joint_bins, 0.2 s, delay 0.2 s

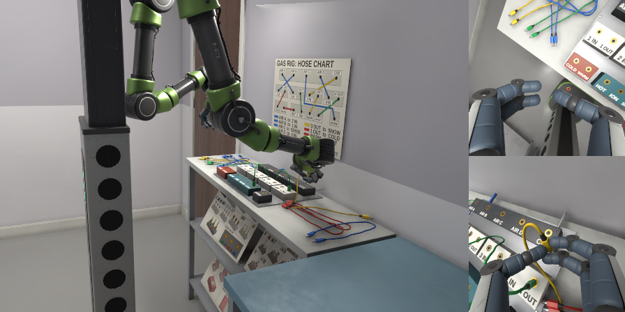R joints 0 12 64 67 -81 32, 593 -50 931, 49 49 -72, 52 -83 -22, 0, tips 0 -8 129, 12 12 131, -12 0 127. L joints 25 -15 130 25 -104 98, 356 339 1062, 0 30 -95, 46 -85 -27, 16, tips 0 17 129, 12 -16 131, -12 -16 131. Torso joints 814. Base. Camera -215 -1118 1334, 41 88 -24, 91 -42 3

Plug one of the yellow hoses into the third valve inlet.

128 128 128 128 128 128 0 128 131 125 128 125 126 128 125 126 128 128 128 128 128 128 32 128 128 128 128 128 128 128 128 128 128 128 128 128
